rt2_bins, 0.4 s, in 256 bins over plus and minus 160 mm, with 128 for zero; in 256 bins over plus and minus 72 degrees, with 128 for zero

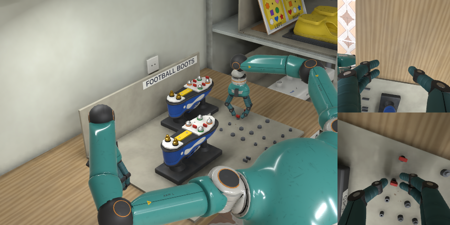R 643 -256 37, -1 0 -100, -80 -60 1, 24, tips 0 -21 145, 12 20 147, -12 20 146. L 349 458 177, 0 -1 -100, 91 41 0, 62, tips 0 40 145, 12 -39 146, -12 -39 147. Base. Camera -741 850 1076, 76 -42 -50, -51 -86 -5

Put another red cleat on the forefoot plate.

0 128 128 128 128 128 128 212 128 132 128 128 132 128 128 125 128 128 128 128 128 128 128 128 128 128 128 128 128 128 128 128 128 128 128 128
